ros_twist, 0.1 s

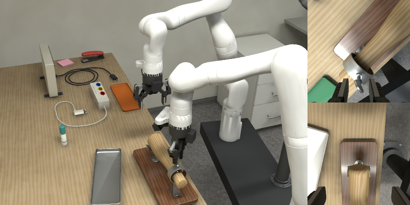R 466 -165 1072, 0 -1 -100, -98 -19 0, 85. L 417 85 1009, 0 -1 -100, -60 -80 0, 29. Camera 686 1100 1886, -15 -83 -53, -99 17 1

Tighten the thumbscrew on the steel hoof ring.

right_twist: {linear: {x: 0.000, y: 0.000, z: 0.000}, angular: {x: 0.00, y: 0.00, z: 0.00}}
right_gripper: {position: 0.085}
left_twist: {linear: {x: 0.000, y: 0.000, z: 0.000}, angular: {x: 0.03, y: -0.01, z: 1.12}}
left_gripper: {position: 0.000}
